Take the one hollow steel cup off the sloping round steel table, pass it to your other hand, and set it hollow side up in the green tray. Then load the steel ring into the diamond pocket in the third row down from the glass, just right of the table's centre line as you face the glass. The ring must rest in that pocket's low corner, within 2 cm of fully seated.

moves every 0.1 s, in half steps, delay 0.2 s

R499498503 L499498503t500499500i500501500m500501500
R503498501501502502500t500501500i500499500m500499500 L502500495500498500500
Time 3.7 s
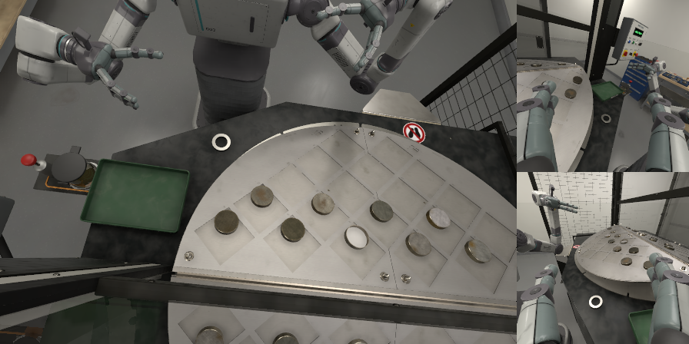C571 R447634352595514474474495404126t500425646i512574647m488574647e382705418 L564614372424519438435481574126t500575645i512426647m488426647e628694414

R505500497504504503500i500499500m500499500 L505506484501496497500
R512502493507506505500t500503501i500498501m500498501 L510514468503494494500t500498501i500502501m500502501
R517504489511508508500t500511503i500492502m500492502 L513522452504490491500t500492503i500506502m500506502
R522504486512512510500t500504500i500496500m500496500 L516530437503488489500t500497500i500501500m500501500
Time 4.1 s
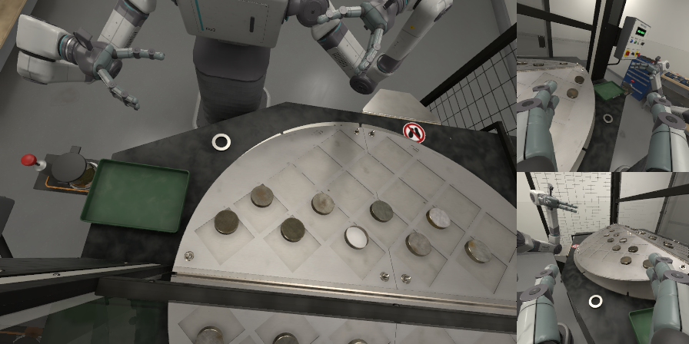C571 R448635351595516472472497404126t500426646i512573647m488573647e381704417 L564615369425520437434481573126t500574646i512427647m488427647e628694415

R527506483515514510500t500508502i500494502m500494502 L521536425505484488500t500489503i500508502m500508502
R531508481517516511500t500497498i500502498m500502498 L524538417507482487500t500502498i500500499m500500499
R530508480518516513500t500500499i500502499m500502499 L525538416506482486500t500499498i500502499m500502499
R528508480516516514500t500506501i500495501m500495501 L524538417506484486500i500501498m500501498
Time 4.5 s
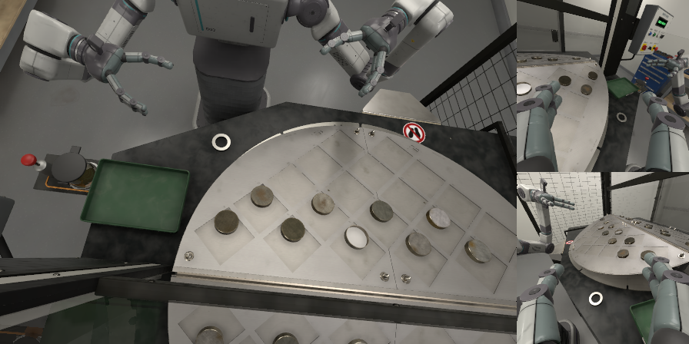C571 R453637347591525466464504407116t500434648i512567648m488567648e379700416 L569622355433528431426484565117t500566648i512433648m488433648e629694417

R530508480516516514500t500500499i500500499m500500499 L524538417506482486500t500498499i500502499m500502499
R531508481517516511500t500502499i500497499m500497499 L524538417506482486500t500496500i500504500m500504500
R531508481517516511500t500501498i500499498m500499498 L524538417504482486500t500496501i500503501m500503501
R528508480516516514500i500493499m500493499 L524538417505482488500t500487502i500510502m500510502
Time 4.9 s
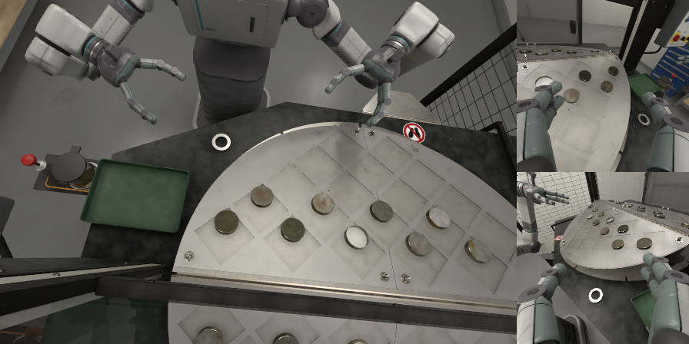C571 R460639342583538460453511412113t500435647i512565648m488565648e377693411 L574631336445538426417489555115t500566645i512435647m488435647e632691419

R530506480516516514500t500503500i500495500m500495500 L523540415507482487500t500498500i500504500m500504500e513466491
R530508480517514511500t500503500i500495500m500495500 L522538418506482486500t500500499i500502499m500502499e512460484
R530508480517514511500t500503500i500495500m500495500 L522536418504482486500t500502499i500501499m500501499e510458481
R528508480518516513500t500508500i500495500m500495500 L522536418504482486500t500499499i500502499m500502499e507460476
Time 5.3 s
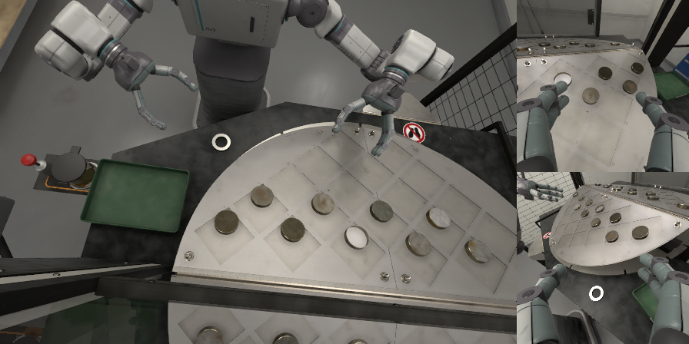C571 R466642338575551457442517420105t500438646i512560647m488560647e378685404 L580640318458547422411494545100t500559647i512442648m488442648e635684419

R530506480516516514500t500508500i500495500m500495500 L522536418504484486500t500497500i500504500m500504500e497468465
R530508480516516514500t500508500i500495500m500495500 L523538415506484486500t500496500i500504500m500504500e486480453
R530508480516516514500t500501500i500495500m500495500 L522538414506482486500t500496500i500504500m500504500e473492442
R530508480517516511500t500504500i500495500m500495500 L519538417505482488500i500504500m500504500e466504436
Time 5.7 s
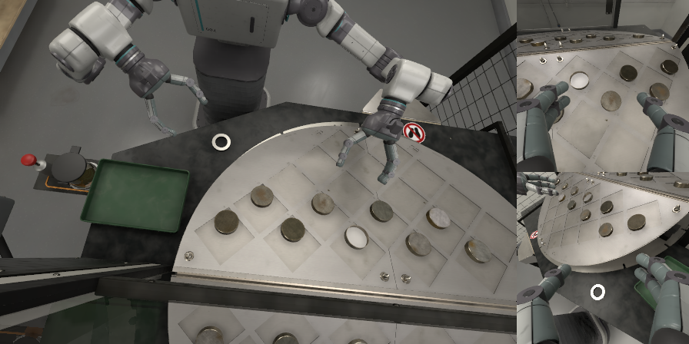C571 R472644333565563457432521429092t500446646i512554646m488554646e382677396 L585649300473553420406502534098t500559646i512444647m488444647e636676414

R530508480517516511500t500501500i500494500m500494500 L516536419503484489500t500497500i500504500m500504500
R530508480518516513500t500507500i500494500m500494500 L514538424503486489500t500497500i500504500m500504500
R531504481516514514500t500502500i500495500m500495500 L510538429502490492500t500497500i500504500m500504500
R529506482516514512500t500507500i500495500m500495500 L503536442502494495500t500497500
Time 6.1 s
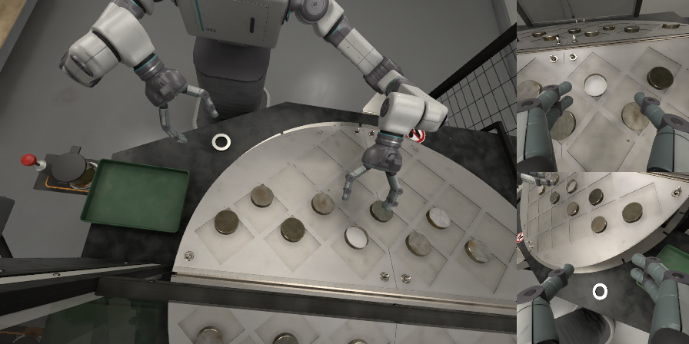C571 R479647328554574459423523440082t500449646i512548646m488548646e389670388 L591659282487559420403509523089t500555646i512449647m488449647e631676403

R526508484514512509500t500504500i500494500m500494500 L499534455500496496500t500497500i500502500m500502500
R518504486511510508500t500514499i500488499m500488499 L496526468t500496500
R511502492507508505500t500501500i500498500m500498500 L495518478t500494500i500506500m500506500
R507500496505504504500t500501499i500499500m500499500 L496508488t500486500i500512500m500512500
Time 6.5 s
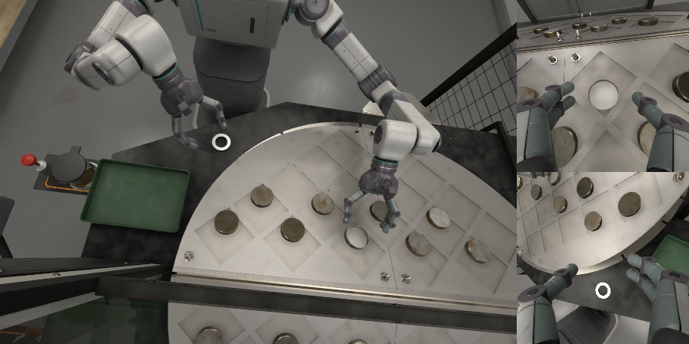C571 R485649324544582463416523451069t500456646i512542646m488542646e397663382 L592667271493561421403513519082t500551646i512452647m488452647e625677395

R503498501501502502500t500497500i500504501m500504501 Lt500499500i500501500m500501500
R499496503 Lt500504500i500496500m500496500
L497494504
hold
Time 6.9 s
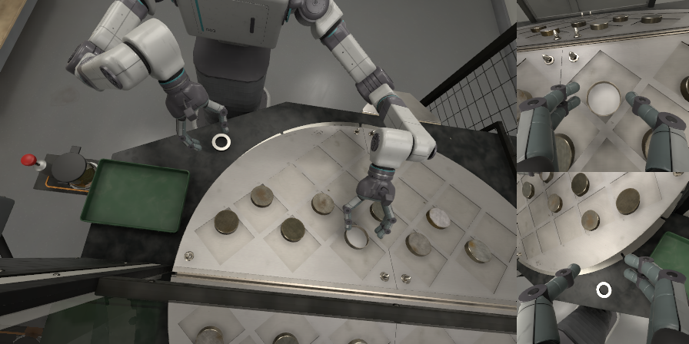C571 R486650323540584464414522454064t500458645i512539647m488539647e400660381 L592670268493560421403513519069t500543646i512458647m488458647e623678394

hold
hold
R497494504 L496492505
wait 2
R497498504
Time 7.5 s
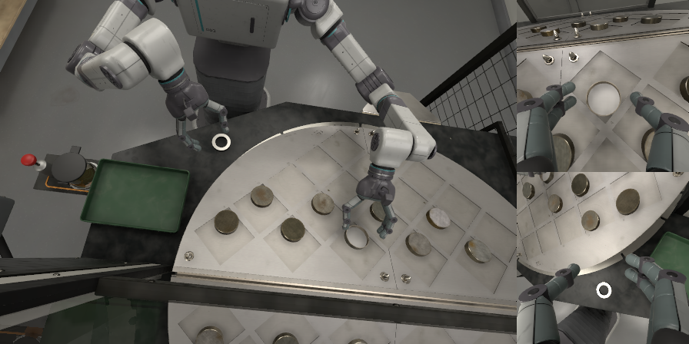C571 R486650323540584464414522454066t500458645i512540647m488540647e400660381 L592669268493560421403513519079t500549646i512453647m488453647e623678393

L499496503
hold
L499502498
L499510494
L499520485
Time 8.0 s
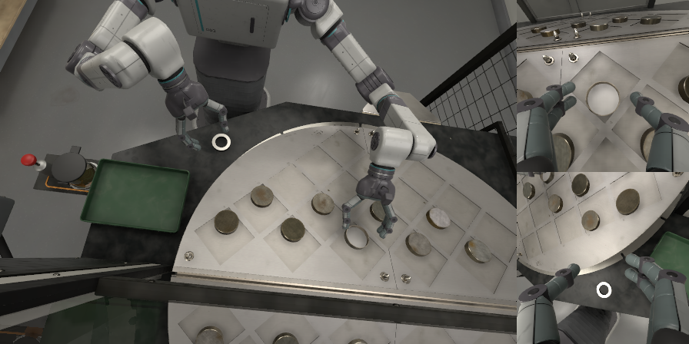C571 R486650323541584464414522454066t500458645i512540647m488540647e400660381 L591669268493560420403513519079t500549646i512453647m488453647e623678393

L499526480
L500528484
L499524489t500498500i500501500m500501500
L499518494
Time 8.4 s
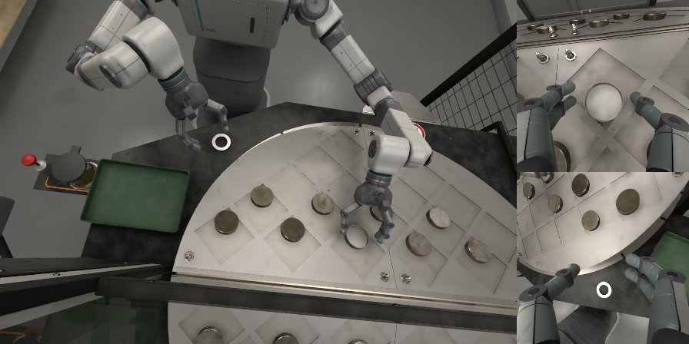C571 R486650323541584464414522454066t500458645i512540647m488540647e400660381 L592674265493560421403513519079t500549646i512453647m488453647e622679392

L498512496t500493500i500505500m500505500
L498506501t500497500i500503500m500503500
L498502501t500493500i500508500m500508500
Lt500489500i500512500m500512500
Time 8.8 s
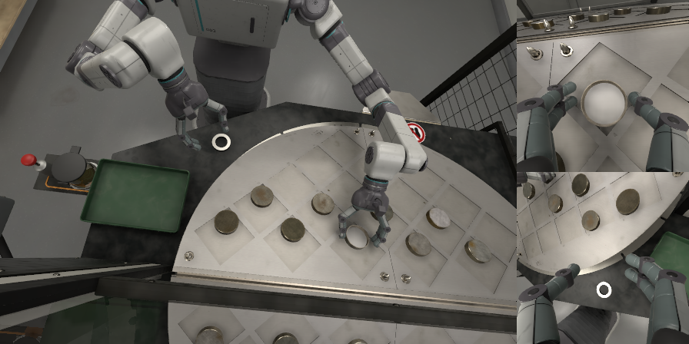C571 R486650323541584464414522454066t500458645i512540647m488540647e400660381 L592678263493560421403513519072t500545646i512455647m488455647e621681392

L498500501t500496500i500503500m500503500
Lt500492498i500504499m500504499
Lt500486497i500506498m500510498
Lt500484497i500509498m500512498
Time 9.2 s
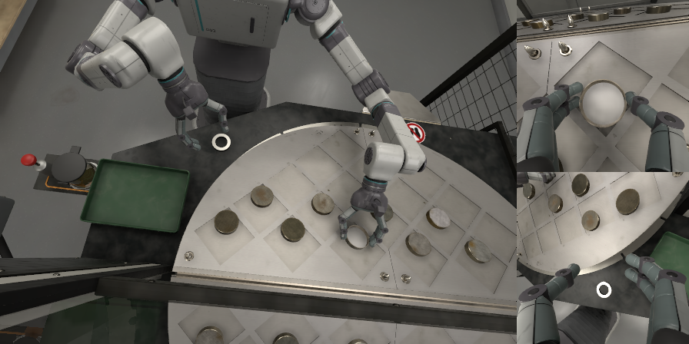C571 R486649323541584464414522454066t500458645i512540647m488540647e400660381 L591679263493560420403513519062t500540646i512463647m488460647e621681392

Lt500481497i500511499m500518498
Lt500482497i500509499m500520497
Li500509499m500521497
Lt500482496
Rt500501500i500499500m500499500
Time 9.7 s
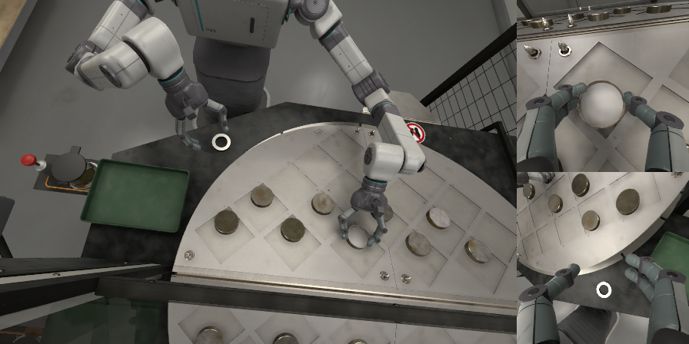C571 R486650323541584464414522454066t500458645i512540647m488540647e400660381 L592679263493560420403513519055t500537645i512470646m488460646e621681392

R501498502t500504500i500497500m500497500 L500492504
R504500498t500501500i500499500m500499500 L499486507e492504493
R507502496t500504500i500497500m500497500 L498472513
R512502496t500510499i500492499m500492499 L493458517
R514504497t500503500i500497500m500497500 L485444526499502498500
R517506493t500507499i500494499m500494499 L471446536501506497500
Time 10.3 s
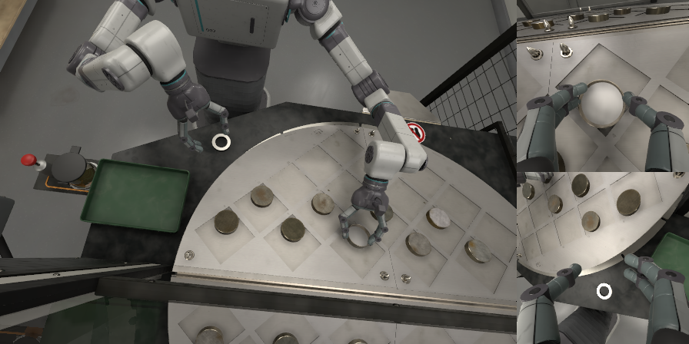C571 R487650322541584464414522454060t500461645i512538647m488538647e401660380 L592676264493560421403513519055t500537645i512470646m488460646e621681392

R518508491t500500501i500499500m500499500 L454454545499512494500
R518508491t500504500i500496500m500496500 L441466552500516491500
R519508490t500500501i500499500m500499500 L426480557501522488500
R518506491t500504499i500497500m500497500 L418490562500524487500
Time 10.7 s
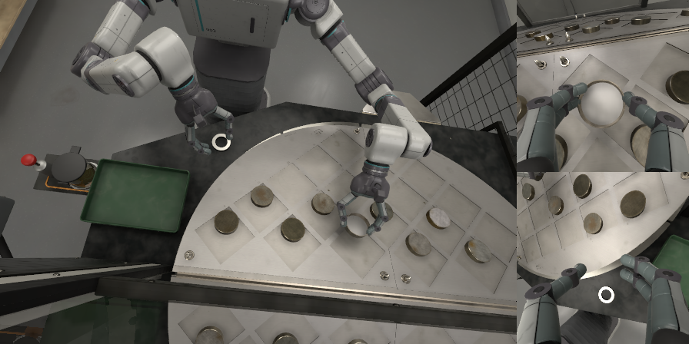C571 R491652320540584464414522454049t500467645i512533646m488533646e404660379 L585667271490560421404516524055t500537645i512470646m488460646e623678393

R518506491t500513497i500490498m500490498 L410496566500526487500e496510502
R518506491t500504500i500497500m500497500 L409496567500528487500e492510498
R520506491t500499501 L411496563500528487500e490508494
R519508490t500504500i500496500m500496500 L408498565501528486500
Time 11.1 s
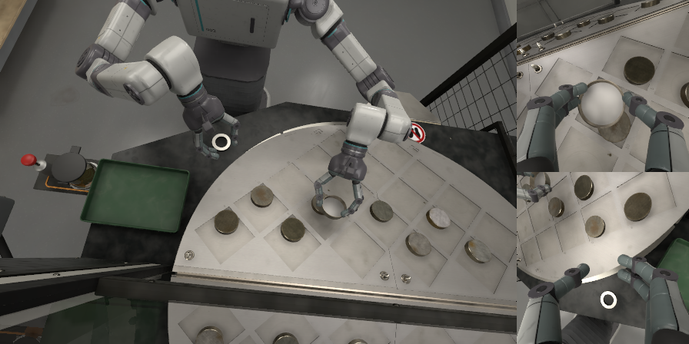C571 R495654317540584464414522454035t500475644i512527646m488527646e407660378 L568666283483561423412525540055t500537645i512470646m488460646e624678394

R519508490t500500501i500500501m500500501e524508494 L408498565501528486500
R518508491t500504500i500496500m500496500 L408498565500528487500
R519508492t500502501i500496501m500496501 L409498567499528485500
R521506493t500504500 L410496566499528485500
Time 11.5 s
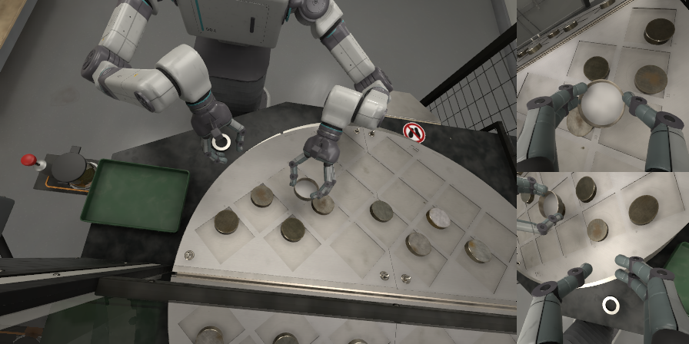C571 R500656315541584464414522454033t500476645i512526646m488526646e411660377 L549666296474564427424533556055t500537645i512470646m488460646e622679393

R525506496t500503500i500495500m500495500 L415496561500528487500
R530510500t500505499i500496499m500496499 L418496559501526488500
R531512504t500501500i500498500m500498500 L430496551501522488500e466508470
R529510507t500503499i500497499m500497499 L448496539500516491500
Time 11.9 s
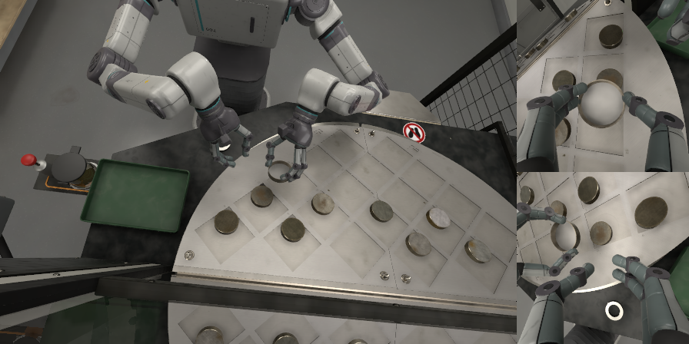C571 R505658313540584464414522454024t500479645i512521647m488521647e414660376 L531666309467566433440540569055t500537645i512470646m488460646e618679389

R527508508t500508497i500493498m500493498 L464498526500510496500
R520504508t500499500i500499500m500499500 L481496515501506497500
R510500506t500505499i500496499m500496499
R503498505t500497502i500502501m500502501 L496496505
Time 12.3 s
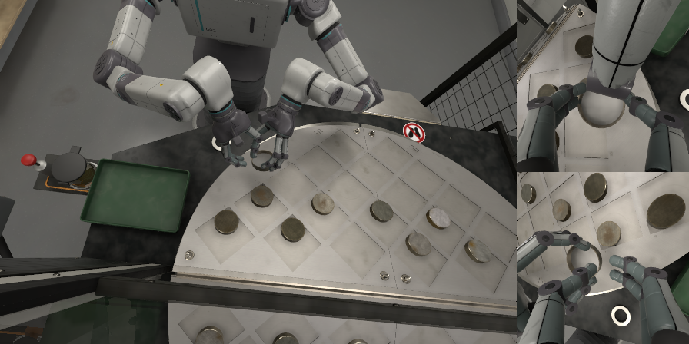C571 R511661314540584464414522454014t500485644i512516645m488516645e418661375 L521667315464568436450543575055t500537645i512470646m488460646e613679384

Rt500502500i500498500m500498500
Rt500497501i500502501m500502501
Lt500482497i500509497
R500502500
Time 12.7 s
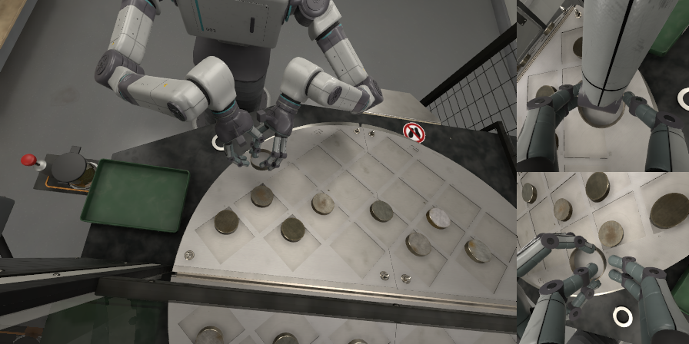C571 R512661314540584464414522454014t500485645i512515646m488515646e419661375 L520666316464569437451543575055t500537645i512470646m488460646e613679383

R502510499i500500501m500500501
R503516496t500502500i500498500m500498500
R504518495t500500501i500499500m500499500
R503516496t500501500i500497499m500497499
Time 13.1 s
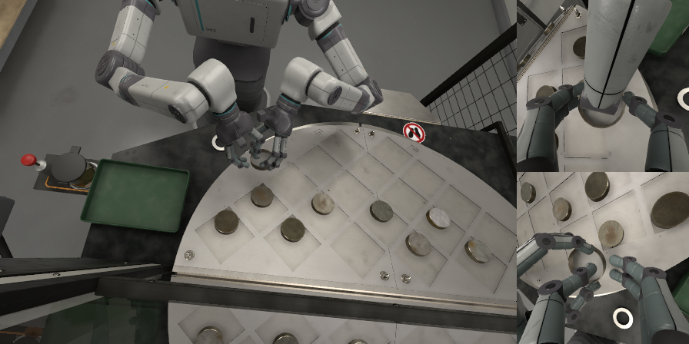C571 R513663314541584464414522454017t500483645i512517647m488517647e419662375 L520666316464569437450543575055t500537645i512470646m488460646e613679383

R501512497500500500500t500507498i500493498m500493498
R499506498t500501500i500499500m500499500
hold
hold
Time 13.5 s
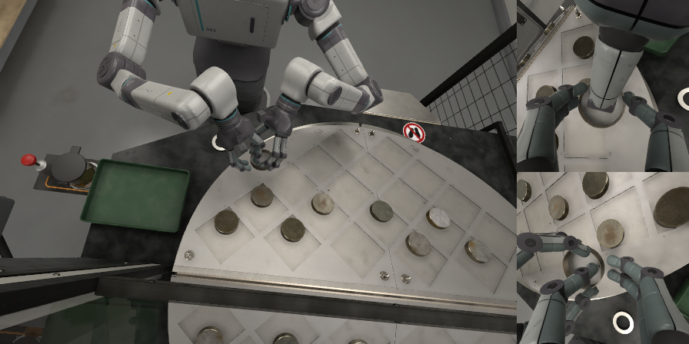C571 R513667312540584464414522454009t500486644i512512646m488512646e420663376 L520666316464569437450543575055t500537645i512470646m488460646e613679383

R497498504t500500501i500499501m500499501
Rt500504500i500496500m500496500
Rt500505500i500495500m500495500
Rt500506500i500495500m500495500
Rt500505500i500495500m500495500
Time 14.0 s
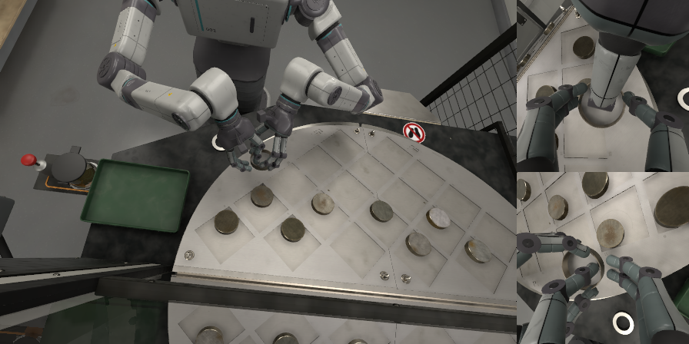C571 R514667312541584464414522454009t500486646i512512647m488512647e420663376 L520667316464569437450543575055t500537645i512470646m488460646e613679383

Rt500501500i500495500m500495500
Rt500505498i500497499m500497499
Rt500514493i500492496m500491496
Rt500522488i500487492m500486492
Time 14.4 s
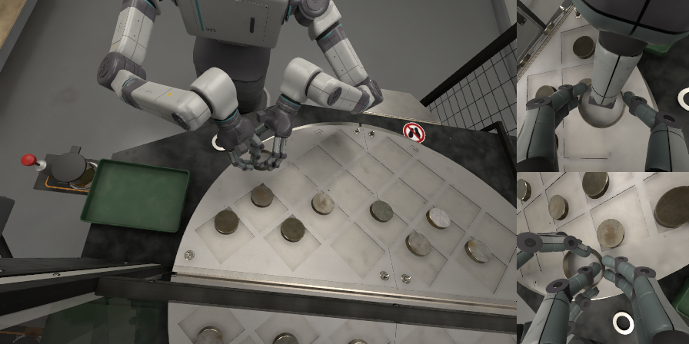C571 R514667312541584464414522454001t500488646i512506647m488507647e420663376 L520667316464569437450543575055t500537645i512470646m488460646e612679383

Rt500523487i500487493m500484492
Rt500523487i500487493m500484491
Lt500484497i500508498m500517498
Rt500522488 Lt500493499i500503499m500507499
Ri500488494m500484492 Lt500501500i500499500m500499500
Lt500501500m500499500
Lt500501500i500498500m500499500
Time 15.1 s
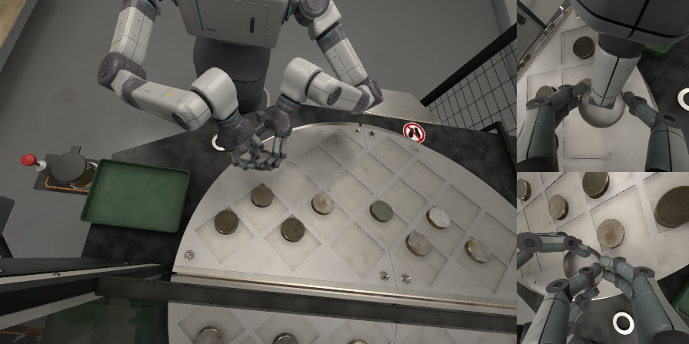C571 R514667312541584465414522454000t500491645i512503645m488506646e420663376 L520667316464569437451543575055t500537645i512470646m488460647e612679383

L499496503t500502500i500497500m500498500
Lt500504500i500494500m500496500
Lt500508500i500487501m500492500
Lt500506500i500488501m500495500
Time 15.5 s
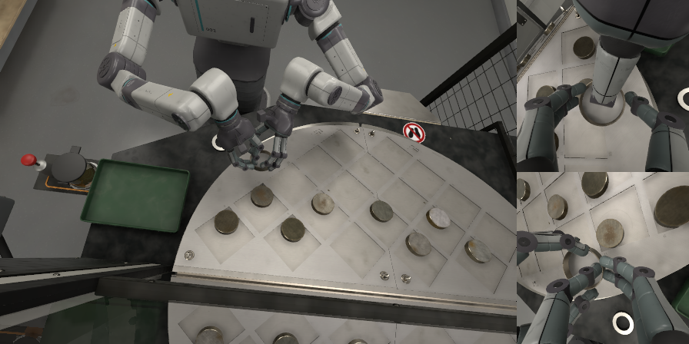C571 R513667312540584464414522454000t500491645i512503645m488506646e420664376 L520666316464569437450543575061t500541646i512468646m488457647e613679383

Lm500498500
Li500496500m500501500
R493494499 L504496507i500498500m500502500
R486494496 L509496513t500501500i500497500m500501500
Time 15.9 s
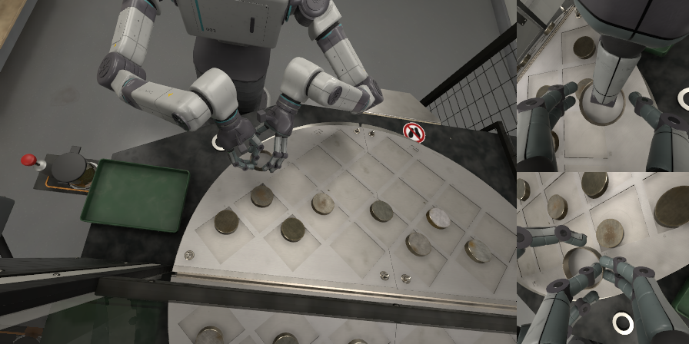C571 R513667312540584464414522454000t500491645i512503645m488506646e420664376 L521666316464569437450543575076t500547646i512456647m488452647e613679383

R470498491500502500500 L518494520
R453502489500504500500 L524494528t500502500m500499500
R430510488500506500500 L520496533
R415514489500508500500e450524517 L508498536504498503500i500499500
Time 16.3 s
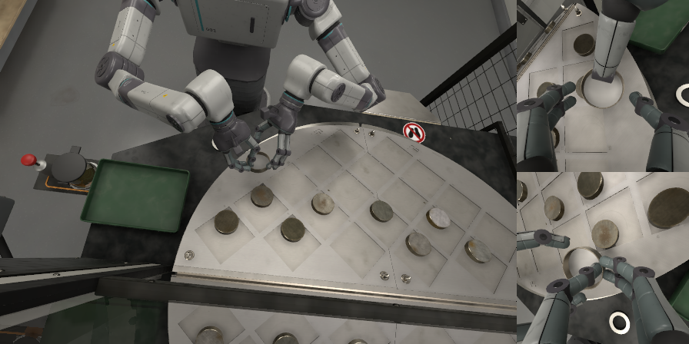C571 R510667310540584464414521454000t500491645i512503645m488506646e418663376 L523666318464569437450543575077t500548646i512453647m488453647e615679385

R402520491501510502500 L487504539508496502500
R396522492501512502500 L472508540511496503500
R393524491501514502500 L456516541512496505500
R397524494501512502500 L452520542512496505500
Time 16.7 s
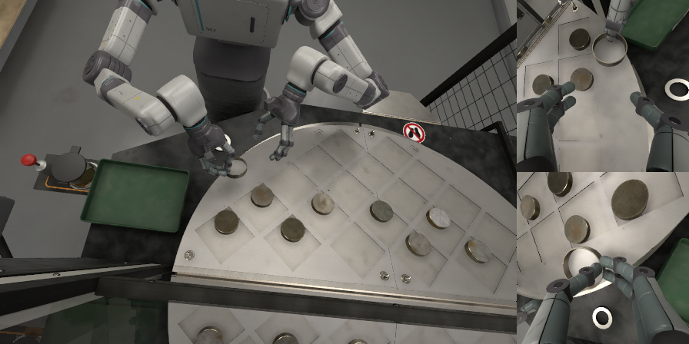C571 R492671308537585462411520460000t500491645i512503645m488506646e408667379 L524667326464570439449540576079t500549646i512453647m488452647e618679388

R397522494501512502500 L450524542512496505500
R397522494501512502500 L452528542513496507500e460526480
R394524493501512502500 L450536542513494507500e460530485
R397526494502512504500 L449544541513494507500e462530488
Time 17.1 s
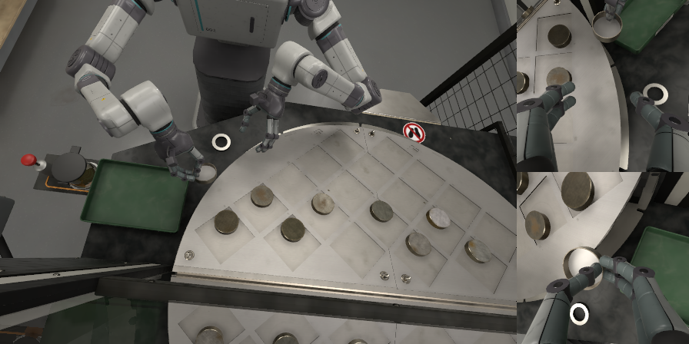C571 R470677305532585459407520468000t500491645i512503645m488506646e394671386 L514672334463574443445531577079t500549646i512453647m488452647e612681384

R397522494501512502500 L449546541512496505500e465528494
R397524494501512502500 L450554542514496506500e468534499
R394522493501512502500 L452560542514496506500e468538504
R396526492502512504500 L454564541512496505500
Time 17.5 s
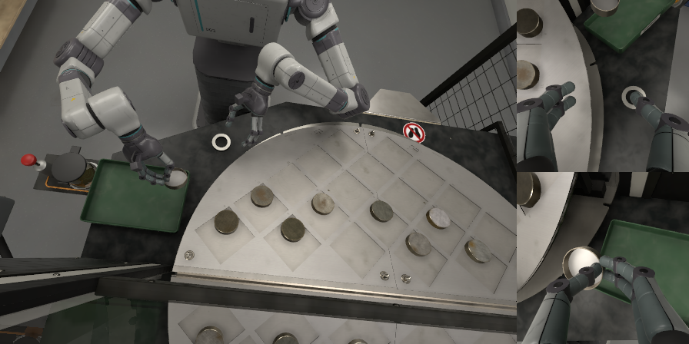C571 R449683303527586457405519476000t500491645i512503645m488506646e382673394 L504682342461577449441522578079t500549646i512453647m488452647e605687382

R405532492506512503500 L460564535510496506500
R414538492511510503500 L466560530509496504500
R426550492519506501500 L477554521506498503500
R437560493524502503500i500487493m500483491 L489544513
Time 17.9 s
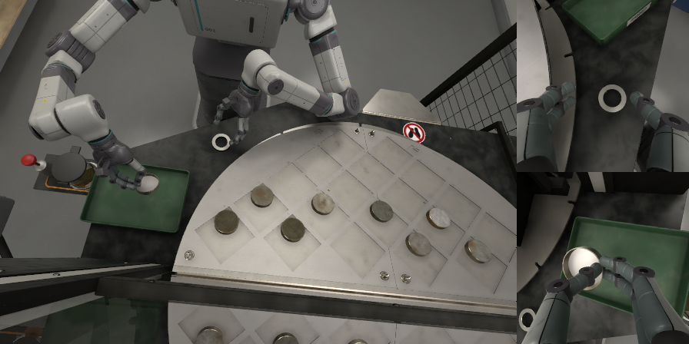C571 R428689301522588458403517485000t500491645i512503645m488506646e374674402 L494695349460579454437513577079t500549646i512453647m488452647e599695383

R450566495529502503500 L498528505501500502500
R459564495527502504500 L502514504
R471556497522500502500e528508476
R479548500514500501500 L501500502
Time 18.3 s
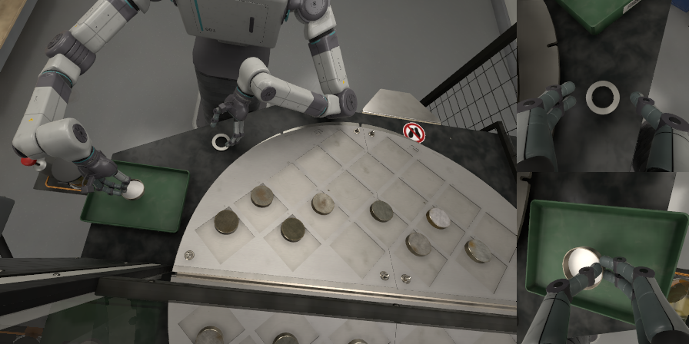C571 R415703300520594474402518490000t500491645i512503645m488506646e375674401 L492704351459580456437510577079t500549646i512453647m488452647e599699386

R491534500507500501500
R496520500
R501510502
R502504504
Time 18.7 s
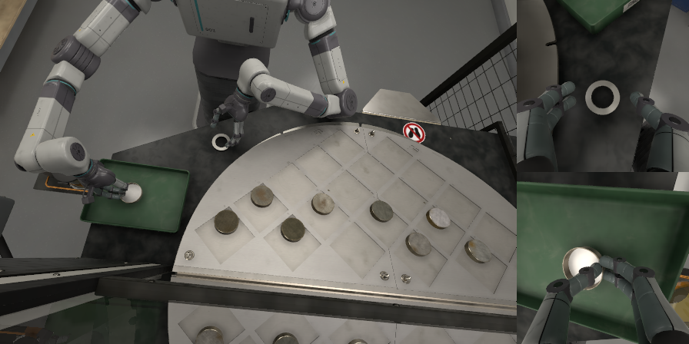C571 R411713299519597483402518492000t500491645i512503645m488506646e378676399 L492704351459580456437510577079t500549646i512453647m488452647e600699386

hold
hold
hold
hold
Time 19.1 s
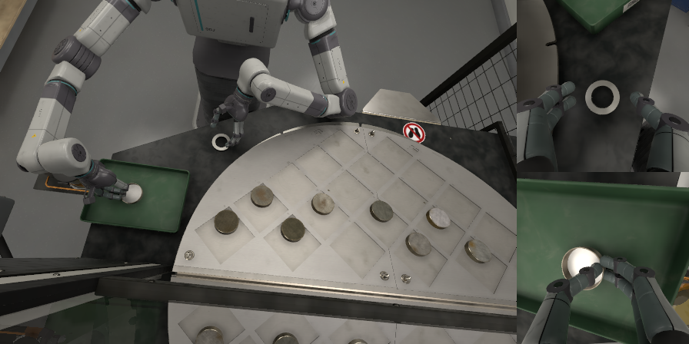C571 R411714299519597483402518492000t500492645i512504645m488506646e378677399 L492704352459580456437510577079t500549646i512453647m488452647e600699386

hold
L504498503
hold
R503498501
Rt500520489i500486493m500482490
hold
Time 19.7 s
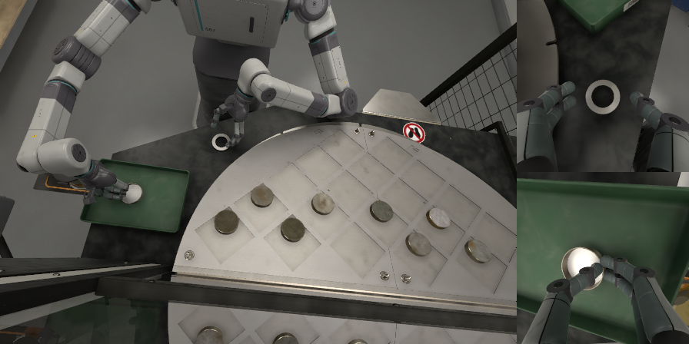C571 R411714299519597483402518492000t500492645i512504645m488506646e378677399 L492705352459580456437510577079t500549646i512453647m488452647e600699387

Rt500517491i500488494m500484492
Rt500507497i500495498m500493497
Rt500499500i500501500m500501500
Rt500499500m500501500
Rt500498500i500502500m500502500
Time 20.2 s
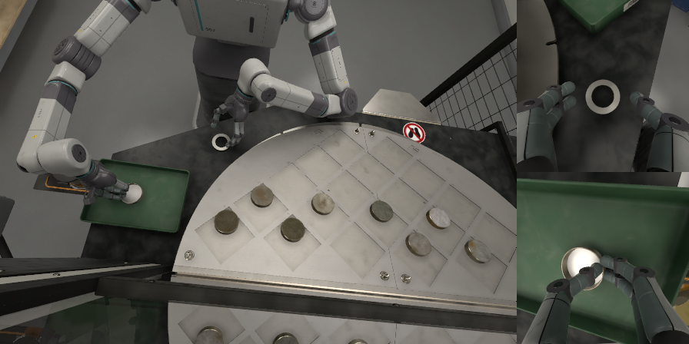C571 R411714299519597483402518492000t500491645i512504645m488507646e378677399 L492705352459580456437510577079t500549646i512453647m488452647e600699387

Rt500498500i500502500m500503500
Rt500496500i500505500m500506500
Rt500496500i500506501m500507501
Ri500506501m500507501 L503498501
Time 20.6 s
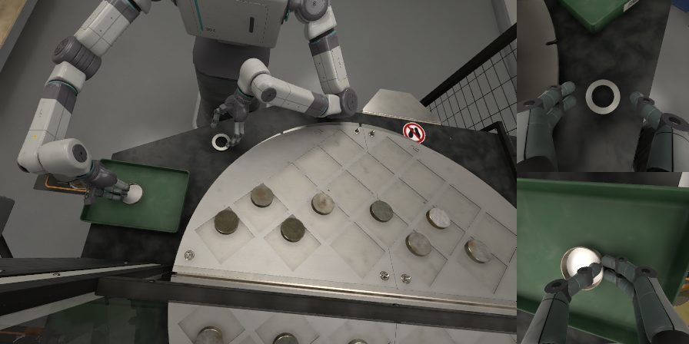C571 R411714299519597483402518492002t500489645i512507646m488508646e378677399 L492705352459580456437510577079t500549646i512453647m488452647e600699387

Rm500507501
Rt500499500i500503500m500507501
R501492502t500499500i500503500m500507501 L500502500
R499482503t500498500i500503500m500507501 L498510496
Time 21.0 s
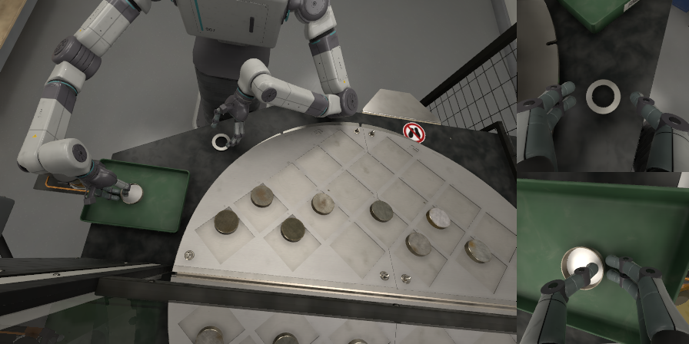C571 R411714299519597483402518492011t500485645i512513646m488513646e378677399 L492705351459580456437510577079t500549646i512453647m488452647e600699387

R501464506t500497500i500504500 L494522494
R499446512t500497500m500500501 L494530492
R495434525496500502500t500496500i500504500m500501500 L494530492e498516513
R490428541492500502500m500499500 L497528495t500498500i500502500m500502500
